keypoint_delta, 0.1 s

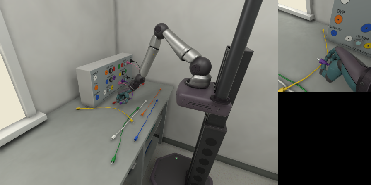R -109 563 906, -10 89 -44, -96 4 28, 1, tips 21 35 106, 18 57 109, 7 45 63, -10 42 56, -22 41 51. Base. Camera 1455, 2 45 89, 100 -4 0

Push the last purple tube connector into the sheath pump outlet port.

R494453544508490486520496488t499516490i505477485m500501498r500501499l500501498 B500500500
